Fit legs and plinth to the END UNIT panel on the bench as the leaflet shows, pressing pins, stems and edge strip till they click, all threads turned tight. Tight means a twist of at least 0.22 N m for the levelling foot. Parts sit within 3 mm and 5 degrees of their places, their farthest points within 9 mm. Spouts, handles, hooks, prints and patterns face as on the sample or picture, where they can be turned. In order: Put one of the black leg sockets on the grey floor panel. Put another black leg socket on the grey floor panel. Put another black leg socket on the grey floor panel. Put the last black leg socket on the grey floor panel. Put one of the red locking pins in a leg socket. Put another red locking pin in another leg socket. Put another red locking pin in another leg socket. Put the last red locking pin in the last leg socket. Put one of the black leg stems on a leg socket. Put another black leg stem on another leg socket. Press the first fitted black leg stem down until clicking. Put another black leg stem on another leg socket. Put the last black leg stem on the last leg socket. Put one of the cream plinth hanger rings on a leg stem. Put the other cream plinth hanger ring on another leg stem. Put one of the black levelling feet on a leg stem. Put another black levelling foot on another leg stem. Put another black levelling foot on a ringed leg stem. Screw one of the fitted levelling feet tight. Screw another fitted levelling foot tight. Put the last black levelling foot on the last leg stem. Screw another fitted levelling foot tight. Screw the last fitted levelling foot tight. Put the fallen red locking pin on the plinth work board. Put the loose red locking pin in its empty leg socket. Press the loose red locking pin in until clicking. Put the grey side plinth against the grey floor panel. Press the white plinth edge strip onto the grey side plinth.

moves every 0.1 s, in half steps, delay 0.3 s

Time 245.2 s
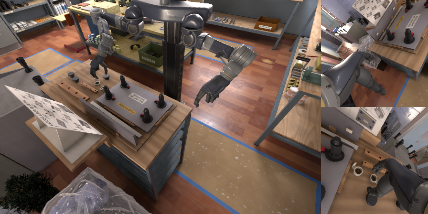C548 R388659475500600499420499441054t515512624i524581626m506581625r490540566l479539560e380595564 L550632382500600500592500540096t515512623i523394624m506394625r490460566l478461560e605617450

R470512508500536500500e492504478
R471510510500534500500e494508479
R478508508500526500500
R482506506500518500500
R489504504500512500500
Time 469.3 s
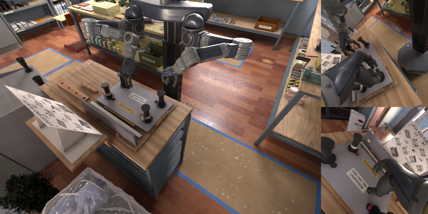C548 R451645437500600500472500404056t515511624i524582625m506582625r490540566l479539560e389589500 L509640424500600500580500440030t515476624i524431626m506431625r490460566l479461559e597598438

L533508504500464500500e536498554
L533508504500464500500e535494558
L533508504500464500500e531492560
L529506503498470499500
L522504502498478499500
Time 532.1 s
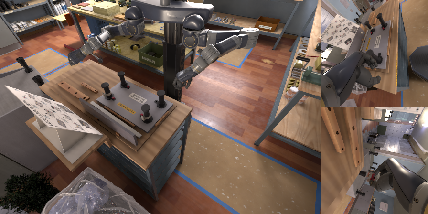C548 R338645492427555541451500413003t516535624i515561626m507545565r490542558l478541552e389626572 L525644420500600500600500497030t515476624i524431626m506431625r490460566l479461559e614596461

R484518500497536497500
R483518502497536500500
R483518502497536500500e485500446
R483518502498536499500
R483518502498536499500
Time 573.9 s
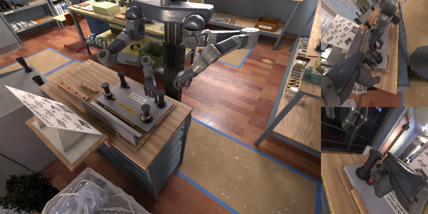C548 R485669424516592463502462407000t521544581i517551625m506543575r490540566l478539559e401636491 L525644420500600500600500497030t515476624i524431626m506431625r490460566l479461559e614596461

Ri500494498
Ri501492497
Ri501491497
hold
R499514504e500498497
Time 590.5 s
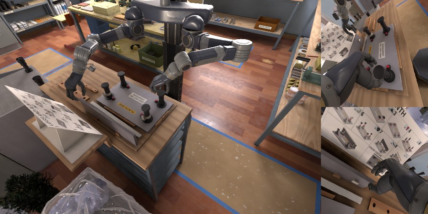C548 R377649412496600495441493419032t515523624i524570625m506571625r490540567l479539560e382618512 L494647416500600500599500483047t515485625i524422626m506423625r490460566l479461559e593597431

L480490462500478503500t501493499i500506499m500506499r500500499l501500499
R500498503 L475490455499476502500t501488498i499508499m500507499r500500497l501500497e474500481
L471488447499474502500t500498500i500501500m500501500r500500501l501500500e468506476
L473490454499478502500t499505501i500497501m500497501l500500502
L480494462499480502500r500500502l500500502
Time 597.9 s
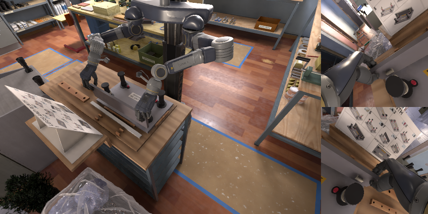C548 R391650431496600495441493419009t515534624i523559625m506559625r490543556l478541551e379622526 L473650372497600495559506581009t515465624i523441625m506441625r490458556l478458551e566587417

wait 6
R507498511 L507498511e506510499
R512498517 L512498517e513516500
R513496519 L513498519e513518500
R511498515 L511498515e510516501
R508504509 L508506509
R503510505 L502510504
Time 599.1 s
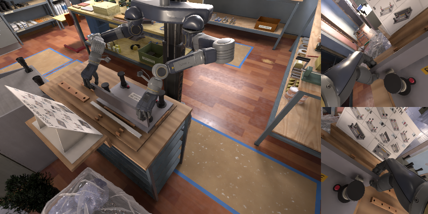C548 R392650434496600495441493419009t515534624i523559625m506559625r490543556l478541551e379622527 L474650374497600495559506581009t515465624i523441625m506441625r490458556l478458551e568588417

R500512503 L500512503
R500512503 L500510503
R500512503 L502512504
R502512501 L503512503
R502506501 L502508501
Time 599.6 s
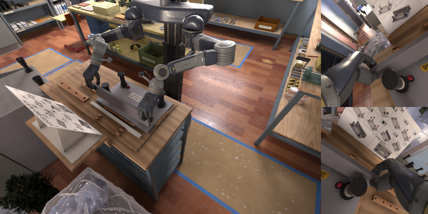C548 R393652435496600495441493419009t515535624i523559625m506559625r490543556l478541551e379624529 L475652375497600495559506581009t515465624i523441625m506441625r490458556l478458551e569591417

L502500501
hold
hold
hold
R502502504t503524491i498487495m499487494 L503502503t503477491i498513495m499512494r500499499
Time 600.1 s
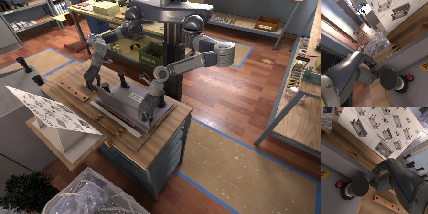C548 R393654435496600495441494419009t515534624i523559625m506559625r490543556l478541551e380625529 L475655375497600495559506581009t515465624i523441625m506441625r490458556l478458551e569593417

R502506504t503527489i498486494m499486493 L503506503t503474489i498514494m499513493
R502506504 L505508504i498515494
R503506505i497486494 L505508504m500513494
R503508505 L506512505t503474489
R503508505 L505514507
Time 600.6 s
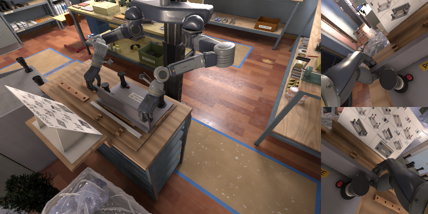C548 R393655435496600495441493419009t515535624i524559625m506559625r490543556l478541551e380626529 L475655375496600495559506581009t515465624i524441625m505441625r490457556l478458551e569593417

L506514505
hold
hold
hold
L506512508t505463481i496521491m499519490
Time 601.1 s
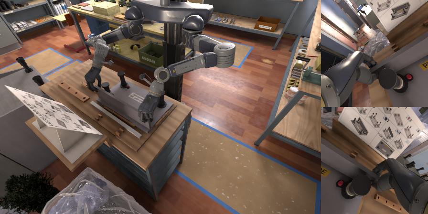C548 R394657435496600494442493419009t515535624i523559625m505559625r490543556l478541551e380627530 L475656376496600494559507581009t515465624i524441625m506441625r490457556l478458551e570594417

L509514511t506460478i495523490m499521489
L510516513t505459477
L507518516i490523489
Lt505461478i493525488m498522488
R502502504 L509514511t506462478m498523487
hold
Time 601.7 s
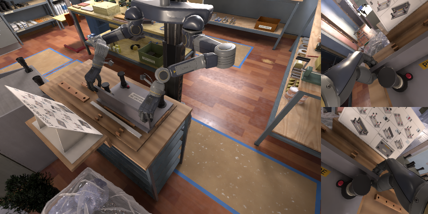C548 R394657435496600494442493419009t515535624i523559625m505559625r490543556l478541551e380627530 L476657376496600494559507581008t516463624i525440626m507440625r490457556l478458551e570595417

hold
R499500502 L505510507
R497498497 L500506503e490496497
L497502497
Rt502521492i499489496m500489495 L495500496t504470485i495520491m497517491
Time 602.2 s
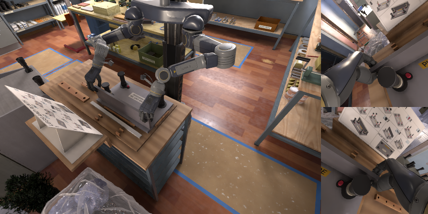C548 R394657435496600494442493419009t515535624i523559625m505559625r490543556l478541551e380627530 L476657376496600494559508581008t516463624i525440626m508440625r490457556l478458551e571595417

Rt501507498i500496499m500496499 Lt501489496i498507498m499506498
Rt500499500i500501500m500501500 L501500498t501500500i501499500m501499500
Rt500498500i499502500m500502500 Lt501501500i502497500m502498500
Rt500497500i499503500m500503500 L502500501t500502500i501496500m501496500
Rt500497500i500504500m500504500 Lt500503499i500496500m501496500
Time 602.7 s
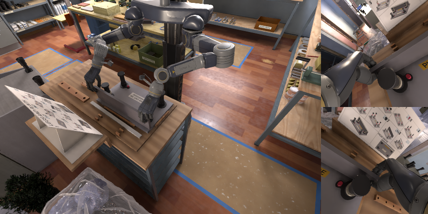C548 R393657435496600495441493419011t515534624i524559625m506559626r490543556l478541551e380627530 L475657376497600495559506581010t515465624i523440626m506440625r490457556l478458551e569594417

Rt500492500i500508500m500508500r500498504l500500503 Lt500510500i500492500m500491500r500502504l500501504
Ri501507500l500499503 Lt499509500i499494500m499495500r500501504l500501503
Rt500496500r500498507l501498506 Lr500502507l501502506
Rr500500504l501499503 Lt499502500l500501503
Rr500500504l500500503 Lr500500503l500500503
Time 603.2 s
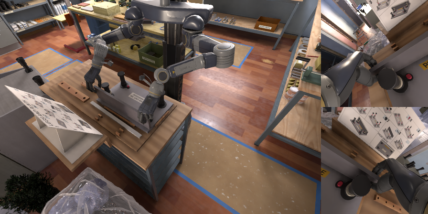C548 R393657435496600495441493419025t515527625i523566625m506566625r490542558l478541552e380627530 L475657375497600495559506581025t516472624i525432626m508432625r490459558l478459553e569594417

Rl500500502 Li500501499r500500502l500500502
Rm501500500r500500502 Lr500500502l501501502
Rr500500502 Lr500500502l501500501
Rl501500501 Ll501500501
R502498501r500499501 L502496501r500500501
R502486501501500498500e497486495 L502486501
R499474502e495480493 L502474501501500498500
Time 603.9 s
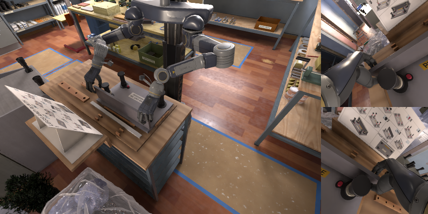C548 R393657435496600495441493419030t515524625i524569625m507569625r490541565l478540558e380627530 L475657375497600495559506581030t515476624i524431625m507431625r490460565l479461559e569594416

R497460500503500497500e493472489 L500458500504500498500
R494452495505500497500t500496500i500504500m500504500 L493450496504500498500t500504500i500496500m500496500
R480464481505500497500 L477464478504500495500
R463488464505500497500 L457486458505500497500
R446506449505500497500 L440506444507500495500e417516478
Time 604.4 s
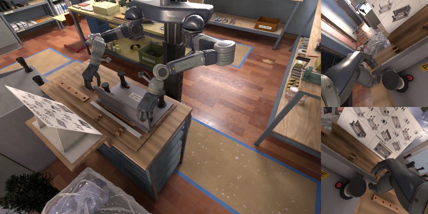C548 R393650435498600497441496419030t515524625i524569625m507569625r490540566l479540559e379623528 L475650375498600497559504581030t515476624i524431625m507431625r490460566l479461560e569591417

R441516446505500497500 L436518439507500495500e405520480
R457538461503500497500 L453538456
R477560484501500498500 L475560479500500500500
R497576500e508536506 L497576497
R506582508e508540512 L506582508
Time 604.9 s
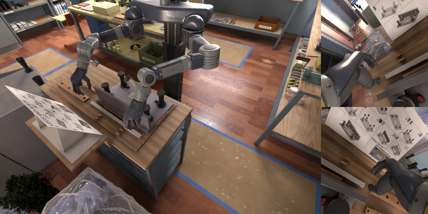C548 R381650423501600502441503419038t515520625i524573625m507573626r490540566l479540559e380618519 L461650362502600503559496581038t515480624i524427625m507427625r490460566l479461560e551593413

R508568509e508538512 L508570509
R505548507e508528506 L505550507
R503530505e505516504 L503530505
R503518505 L503516505
R502508504 L505508504
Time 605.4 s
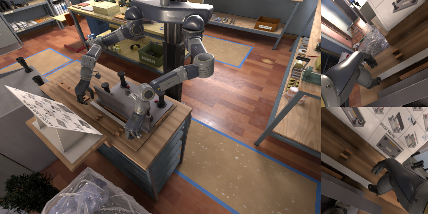C548 R380669423502600503441503419038t515520625i524573625m507573626r490540566l479540559e382628521 L460670362502600503559497581038t515480624i524427625m507427625r490460566l479461560e547603411

R503502503 L503504503
hold
R502500501
hold
hold
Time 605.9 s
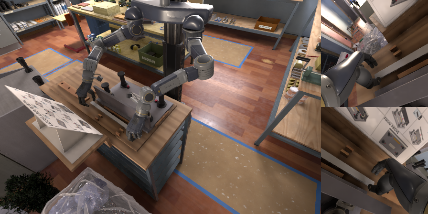C548 R380673423502600503441503419038t515520625i524573625m507573626r490540566l479540559e382630522 L461674362502600503559497581038t515480624i524427625m507427625r490460566l479461560e548606411

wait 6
R502504501 L503504503
R502508501 L503508503
R501510498497500500500 L502510501
R497508495 L498508499497500500500
R492504491499500502500 L497504495
R490500487497500503500 L495500493499500502500
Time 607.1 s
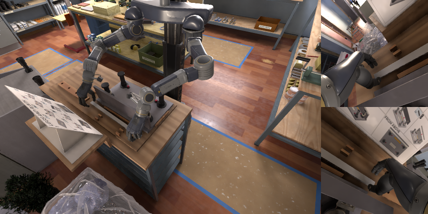C548 R380675423502600503441503419038t515520625i524573625m507573626r490540566l479540559e383631522 L461675362502600503559497581038t515480624i524427625m507427625r490460566l479461560e548606411

R489500485 L494498492497500503500
R489500485 L494498492
R492498488497500503500t501503499 L495498493t500499501i500500501
R495498496t501504499 L498496499499500502500
R499496507 L506494505e507494501
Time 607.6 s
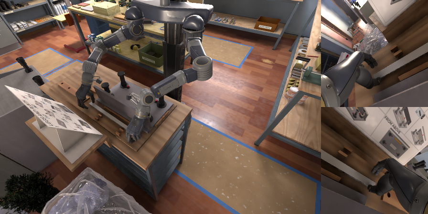C548 R378676420501600501441501419040t515518625i524573625m507573626r490540566l479540559e383632520 L460676360501600501559499581038t515480624i524427625m507427625r490460566l479461560e546608411

R502494517497500500500 L512494507496500502500e508490499
R503494518 L516496506
R503496515499500502500t500499501 L515496504
R499498510499500502500 L512498502
R501498506
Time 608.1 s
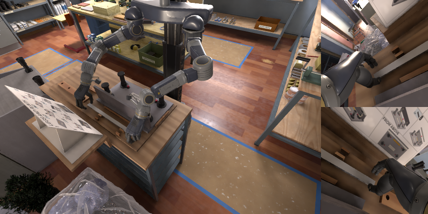C548 R376675420500600499441499419037t515522624i524573625m507573626r490540566l479540559e383632521 L460675360500600499559501581037t515479625i524427626m507427625r490460566l479461560e547607411

hold
L503498503
L503498503
hold
L500498503
R508502496 L495502509
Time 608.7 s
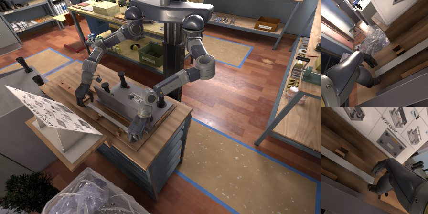C548 R376675422499600498441498419038t515521625i524573625m507573626r490540566l479540559e383632523 L462675360499600499559502581037t515479625i524427626m507427625r490460566l479461560e550606412

R512504492t500505500i500496500m500495500 L490504515t500494499i500506499m499504500
R511510493t500506500i500495500 L493510512t500493499
R507512498t500506500i500495500m500494500 L498512506i500506500m500505501
R504508501t500505500i500495500m500494500 L500508503t500496500i500504500m500504500
Rt500505500i500495500m500494500 Lt500497500i500504500m500505500
Rt499505500i500495500m500494500 Lt500497500i500505500m500506500
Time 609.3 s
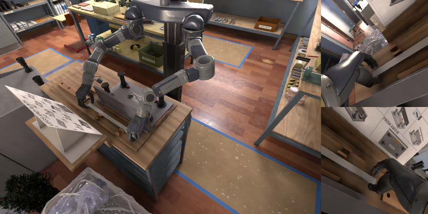C548 R378676421499600498441498419030t515524625i524570625m507569626r490540566l479540559e384633522 L460676362499600499559502581029t515475624i524432625m506430625r490460566l479461560e549607412

Rt499503500i500495500m500494500 Lt500496500i500504500m500505500
Rt500500499i500495500m500499499 Lt500501500i499500500m500505500
Rt500504499i500499500m499497499 Lt500497499i499502499m500502499
Rt501513497i499497499m499495498r500500499 Lt501489497i499506499m500505498r500500498l500500498
Rt501520495i499494498m499491497r500500497l500500498 Lt502481494i499509497m500507496r500500497
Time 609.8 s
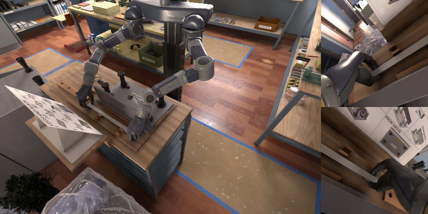C548 R378677421499600498441498419019t515529625i524563626m507562626r490540566l479540559e384634522 L460677362499600499559502581019t515471624i524437626m506437626r490460566l479461560e548608412

Rt502524492i498491496m499488495 Lt502480494i499509497m499508496r500500497l501500497
Rt502522492i498490496r500500497l501500497 Lt502480494i499510497m499509496r500500497
Rr500500497 Lr500500497l501499498
Rt502521493l501501498 Li498510497r500500497l500500498
R502496501r500500497l500500498 L502496501r500500497l500500498
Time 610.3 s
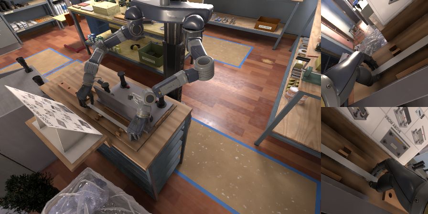C548 R378677421499600498441498419016t515531625i524562625m506562626r490540564l478540557e384634522 L460677362499600499559502581016t515470624i524439625m506439625r490460563l479461557e548608412

R502486501e495488496 L502488501
R500474503r500501497l500500498e493482496 L502476501r500499497l500499498
R502464504e494482495 L503464503
R502456504e494480495 L505454504
R503442505r500501498l500501498e491472495 L506440505r500499499l500499498
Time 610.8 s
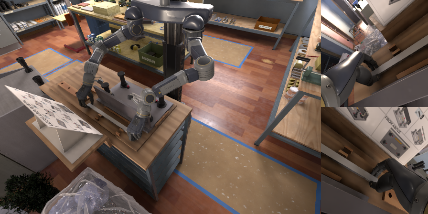C548 R378676420499600498442498419016t515531625i523562625m506562626r490540560l479540554e383633522 L460676362499600499559501581016t515469624i523438625m506438625r490460559l479460554e548607412

R505428507e491466492 L505426507e505460504
R506410508e489458491 L506412508e507454504
R508404512t501521493r500502499l500501499e489452491 L509404511t501481494r499499499e510454506
R517414520e491458495 L519414518e519458508
R528434529e493470502 L528434526e528464510
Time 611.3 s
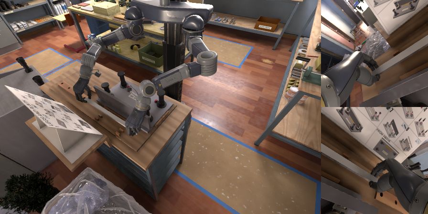C548 R379662421499600498441498419016t515531625i523562625m506562626r490541557l478541551e381626521 L461662363499600498559502581016t515469624i523438625m506438625r490458557l478459551e551599412

R545464540e496488515 L543464536e544476513
R556490549e496502520 L554490545e558488515
R549502544 L549504541e551496514
R536508532 L535510529e535510508
R519512518 L518512515e520524501
